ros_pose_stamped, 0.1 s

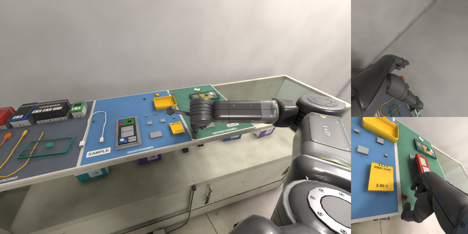R 411 -361 16, 2 -2 -100, 71 -70 3, 21, tips 16 22 106, 17 72 107, 6 44 74, -10 40 66, -21 39 60. L 411 405 376, 80 -59 -1, -59 -80 -5, 96, tips 15 12 123, 21 -106 124, 4 -106 125, -13 -107 122, -28 -104 102. Base. Head -32 39. Camera 65 -45 469, 66 -41 -63, -52 -85 0
right_pose: {position: {x: 0.4112, y: -0.3607, z: 0.0157}, orientation: {x: 0.923, y: 0.385, z: 0.006, w: 0.013}}
right_gripper: {position: 0.0211}
right_thumb: {thumb_x: 0.0164, thumb_y: 0.0217, thumb_z: 0.1065}
right_index: {index_x: 0.0168, index_y: 0.0718, index_z: 0.1073}
right_middle: {middle_x: 0.0062, middle_y: 0.0437, middle_z: 0.0743}
right_ring: {ring_x: -0.0101, ring_y: 0.0402, ring_z: 0.0657}
right_little: {little_x: -0.0212, little_y: 0.0393, little_z: 0.0598}
left_pose: {position: {x: 0.4109, y: 0.4053, z: 0.3765}, orientation: {x: 0.668, y: -0.237, z: 0.675, w: 0.206}}
left_gripper: {position: 0.0960}
left_thumb: {thumb_x: 0.0150, thumb_y: 0.0120, thumb_z: 0.1231}
left_index: {index_x: 0.0211, index_y: -0.1057, index_z: 0.1242}
left_middle: {middle_x: 0.0040, middle_y: -0.1062, middle_z: 0.1253}
left_ring: {ring_x: -0.0126, ring_y: -0.1069, ring_z: 0.1215}
left_little: {little_x: -0.0282, little_y: -0.1044, little_z: 0.1022}
base: {forward: 0.0000, left: 0.0000, turn_left: 0.000}
head: {pan: -0.551, tilt: 0.675}

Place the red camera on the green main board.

right_pose: {position: {x: 0.4112, y: -0.3606, z: 0.0158}, orientation: {x: 0.924, y: 0.381, z: 0.006, w: 0.013}}
right_gripper: {position: 0.0212}
right_thumb: {thumb_x: 0.0169, thumb_y: 0.0214, thumb_z: 0.1065}
right_index: {index_x: 0.0168, index_y: 0.0719, index_z: 0.1072}
right_middle: {middle_x: 0.0062, middle_y: 0.0431, middle_z: 0.0738}
right_ring: {ring_x: -0.0102, ring_y: 0.0405, ring_z: 0.0655}
right_little: {little_x: -0.0209, little_y: 0.0394, little_z: 0.0600}
left_pose: {position: {x: 0.4107, y: 0.4052, z: 0.3765}, orientation: {x: 0.668, y: -0.236, z: 0.675, w: 0.207}}
head: {pan: -0.550, tilt: 0.675}
